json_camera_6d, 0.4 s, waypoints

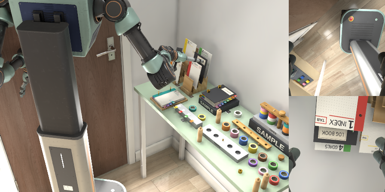R 253 -207 1947, 68 0 73, -70 -30 65, 117, tips 0 -68 146, 12 67 147, -12 67 147. L -561 -4 1850, 1 81 58, 98 11 -16, 126, tips 0 75 145, 12 -74 147, -12 -74 147. Base. Camera 1206, -2 -81 -58
{"right": {"position": [0.253, -0.207, 1.947], "rotation": [-0.219, 0.953, 0.208, -0.698, -0.302, 0.649], "gripper": 0.117, "thumb": [0.000, -0.068, 0.146], "index": [0.012, 0.067, 0.147], "middle": [-0.012, 0.067, 0.147]}, "left": {"position": [-0.561, -0.004, 1.850], "rotation": [0.195, -0.570, 0.798, 0.981, 0.109, -0.162], "gripper": 0.126, "thumb": [0.000, 0.075, 0.145], "index": [0.012, -0.074, 0.147], "middle": [-0.012, -0.074, 0.147]}, "base": [0.000, 0.000, 0.000]}

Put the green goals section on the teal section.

{"right": {"position": [0.286, -0.256, 1.955], "rotation": [-0.144, 0.866, 0.479, -0.541, -0.474, 0.695], "gripper": 0.117, "thumb": [0.000, -0.068, 0.146], "index": [0.012, 0.067, 0.147], "middle": [-0.012, 0.066, 0.147]}, "left": {"position": [-0.561, -0.004, 1.851], "rotation": [0.195, -0.570, 0.798, 0.981, 0.108, -0.162], "gripper": 0.126, "thumb": [0.000, 0.075, 0.145], "index": [0.012, -0.074, 0.147], "middle": [-0.012, -0.074, 0.147]}, "base": [0.000, 0.000, 0.000]}
